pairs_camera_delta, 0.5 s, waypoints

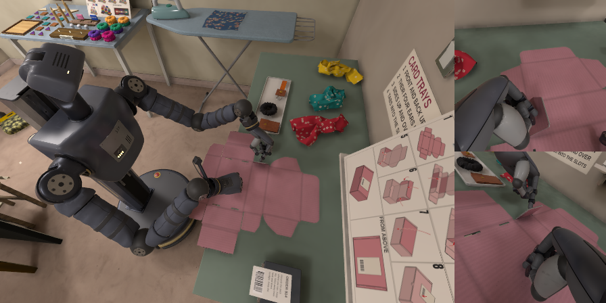R 23 127 867, 12 28 95, 94 -33 -2, 0, tips 21 44 80, 17 46 124, 6 44 74, -10 40 66, -22 39 60. L 140 32 880, -12 92 37, -99 -14 2, 0, tips 21 -44 80, 17 -47 124, 6 -43 74, -10 -40 66, -22 -39 60. Base. Camera 1605, -6 -56 -83

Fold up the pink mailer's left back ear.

R: position x=+1 y=+5 z=+7 rotation rx=-0.2 ry=-0.5 rz=+0.4 thumb thumb_x=+0 thumb_y=+0 thumb_z=+0 index index_x=-2 index_y=+10 index_z=+3 middle middle_x=+0 middle_y=+0 middle_z=+0 ring ring_x=+0 ring_y=+0 ring_z=+1 little little_x=+0 little_y=+0 little_z=+0 | L: position x=-6 y=+45 z=+9 rotation rx=+3.4 ry=+5.4 rz=+0.6 thumb thumb_x=+0 thumb_y=+0 thumb_z=-1 index index_x=+0 index_y=+1 index_z=+0 middle middle_x=+0 middle_y=+0 middle_z=+0 ring ring_x=+0 ring_y=+0 ring_z=+1 little little_x=+0 little_y=+0 little_z=+0 | base forward=+0 left=+0 turn_left=+0.0
